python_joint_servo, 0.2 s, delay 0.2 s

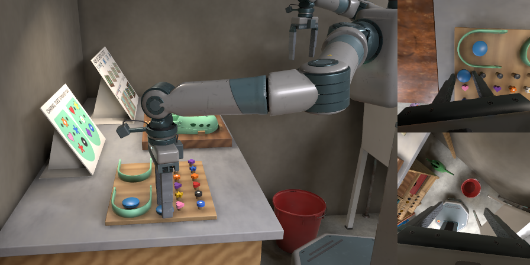R joints 99 33 -78 115 -76 102 -96, 507 -124 248, 0 0 -100, 0 -100 0, 128. L joints 99 123 -103 81 -94 84 -152, 99 862 29, 0 0 -100, 94 -35 0, 53. Torso joints 653. Base. Camera -581 1276 501, 75 -57 -34, -60 -80 0
right.servo_j([1.725, 0.584, -1.367, 2.013, -1.326, 1.772, -1.675])
right.gripper.move(0.128)
left.servo_j([1.729, 2.144, -1.803, 1.412, -1.640, 1.461, -2.650])
left.gripper.move(0.053)
torso.move(0.653)
base.move(0.000, 0.000, 0.000)

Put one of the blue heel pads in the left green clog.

left.servo_j([1.732, 2.145, -1.810, 1.413, -1.642, 1.457, -2.647])
left.gripper.move(0.013)
